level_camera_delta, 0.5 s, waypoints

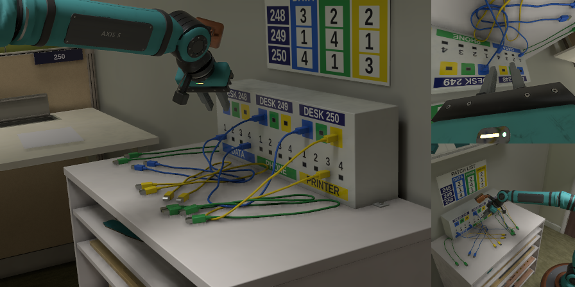R -11 256 1426, 25 73 63, -93 0 37, 28. Camera 436, -1 24 97, 100 6 0

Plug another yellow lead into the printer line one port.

R454525479505413501500
